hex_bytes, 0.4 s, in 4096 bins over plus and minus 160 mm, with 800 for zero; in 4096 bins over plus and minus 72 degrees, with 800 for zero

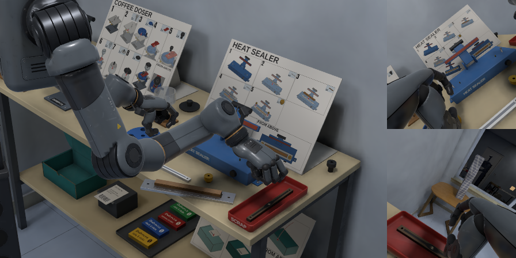R 216 907 1310, 25 97 1, 73 -18 -66, 6, tips 17 30 107, 25 62 109, 6 44 75, -13 41 66. L -73 889 1537, 18 98 11, -71 20 -67, 13, tips 18 -26 107, 26 -67 109, 6 -44 75, -13 -40 67. Base. Camera 1001, 1 50 87, 100 -2 0

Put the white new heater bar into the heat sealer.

7958226FE742887685EF380080080080080080080080080080080080093E978A907AF7B667CDDA800800800800800800800800800800800800800800800
